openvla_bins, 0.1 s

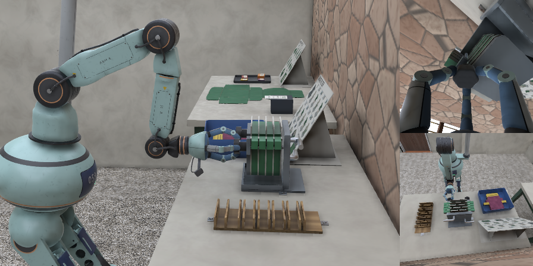R 115 41 1701, 99 1 -11, 11 -16 98, 38, tips 0 -29 146, 23 14 145, -22 14 145. Base. Camera 1429, -1 -96 -26

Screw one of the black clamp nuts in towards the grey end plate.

128 128 127 171 128 122 43 128 128 128 128 128 128 128 128 128 128 128 128
